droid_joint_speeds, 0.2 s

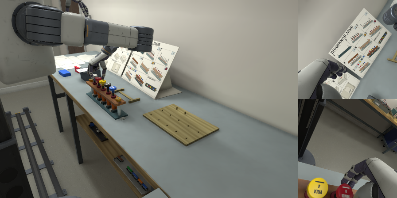R joints 78 10 -93 82 116 -75 -81, 414 73 135, -1 0 -100, -84 54 1, 28, tips 15 24 124, 24 67 126, 6 67 125, -10 43 56, -22 42 51. L joints 94 74 -63 96 105 -85 -14, 511 377 433, 0 0 -100, -77 64 0, 96, tips 15 12 123, 21 -106 124, 4 -106 125, -13 -107 122, -28 -104 102. Torso joints 806. Base. Camera -201 -862 509, 67 61 -42, 68 -74 -1

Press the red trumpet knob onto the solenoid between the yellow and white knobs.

[0.00, 0.00, 0.00, -0.01, 0.00, 0.00, 0.00, 0.65, 0.004, -0.025, 0.001, 0.000, 0.028, 0.002, 0.002, 0.027, 0.002, 0.000, 0.000, 0.000, 0.000, 0.000, 0.000, 0.00, 0.00, 0.00, -0.01, 0.00, 0.00, 0.00, 0.00, 0.000, 0.000, 0.000, 0.000, 0.000, 0.000, 0.000, 0.000, 0.000, 0.000, 0.000, 0.000, 0.000, 0.000, 0.000, 0.000, 0.000, 0.000, 0.00]
